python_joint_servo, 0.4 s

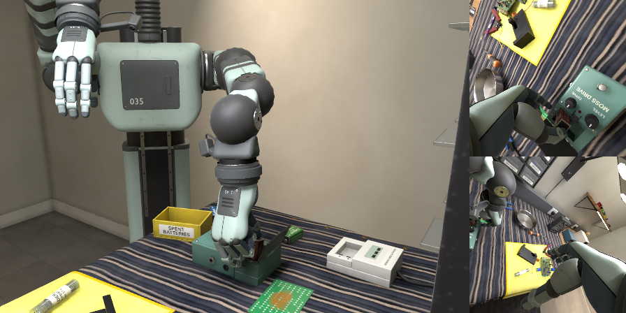R joints 152 5 37 93 38 -22 -3, 554 -68 265, 0 0 -100, 100 0 0, 81, tips 13 -10 103, 18 89 104, 3 90 105, -11 90 102. L joints 98 -7 -13 23 -28 -65 -14, 639 157 52, -30 45 -84, -63 57 53, 28, tips 12 -8 104, 13 -61 105, 5 -37 58, -8 -35 51. Torso joints 655. Camera 1171 50 348, -95 16 -26, 17 99 0
right.servo_j([2.647, 0.082, 0.641, 1.631, 0.659, -0.383, -0.046])
right.gripper.move(0.081)
right.move_thumb(0.013, -0.010, 0.103)
right.move_index(0.018, 0.089, 0.104)
right.move_middle(0.003, 0.090, 0.105)
right.move_ring(-0.011, 0.090, 0.102)
left.servo_j([1.716, -0.130, -0.230, 0.408, -0.486, -1.129, -0.239])
left.gripper.move(0.028)
left.move_thumb(0.012, -0.008, 0.104)
left.move_index(0.013, -0.061, 0.105)
left.move_middle(0.005, -0.037, 0.058)
left.move_ring(-0.008, -0.035, 0.051)
torso.move(0.655)

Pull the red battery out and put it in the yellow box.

right.servo_j([2.646, 0.081, 0.640, 1.628, 0.659, -0.385, -0.047])
left.servo_j([1.860, -0.165, -0.358, 0.705, -0.655, -0.753, -0.138])
left.gripper.move(0.016)
left.move_thumb(0.013, -0.012, 0.104)
left.move_index(0.013, -0.063, 0.105)
